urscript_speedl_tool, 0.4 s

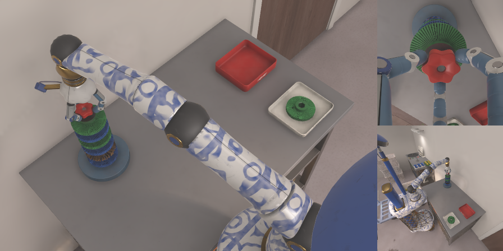R -321 944 673, -10 99 7, 41 -2 91, 44, tips 0 -28 145, 26 16 147, -27 15 146. Base. Camera 1232, -3 84 54, 100 3 0

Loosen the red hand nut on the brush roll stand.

speedl(in_tool([0.000, 0.000, -0.001, -0.01, 0.00, -2.21]), a=5)
rq_move(203)
set_thumb([0.000, -0.002, 0.002])
set_index([-0.003, -0.005, -0.001])
set_middle([0.004, 0.002, 0.002])
set_base([0.000, 0.000, 0.000])
